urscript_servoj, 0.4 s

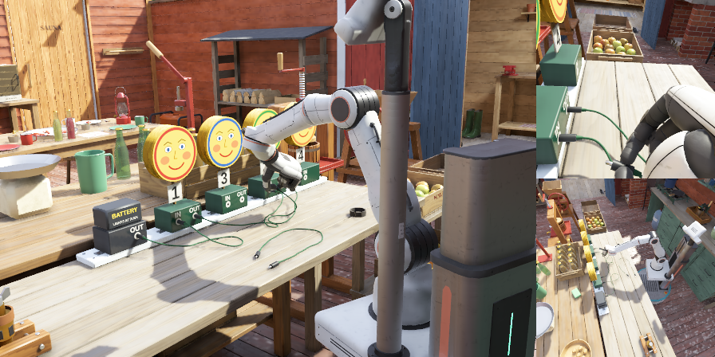R joints -10 22 92 -70 71 117, 745 -48 86, 47 -3 -88, -5 -100 1, 0, tips 25 51 154, 26 77 157, 9 64 89, -14 61 79, -31 59 72. Torso joints 353. Base. Camera -825 866 609, 84 -47 -26, -50 -87 -3
servoj([-0.1667, 0.3806, 1.6054, -1.2287, 1.2307, 2.0333])
rq_move(255)
set_thumb([0.025, 0.051, 0.154])
set_index([0.026, 0.077, 0.157])
set_middle([0.009, 0.064, 0.089])
set_ring([-0.014, 0.061, 0.079])
set_little([-0.031, 0.059, 0.072])
set_torso([0.353])
set_base([0.000, 0.000, 0.0000])

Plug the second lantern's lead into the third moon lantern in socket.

servoj([-0.2872, 0.3154, 1.7382, -1.2128, 1.0928, 2.0594])
set_thumb([0.026, 0.061, 0.150])
set_index([0.028, 0.068, 0.151])
set_base([0.000, 0.000, -0.0002])
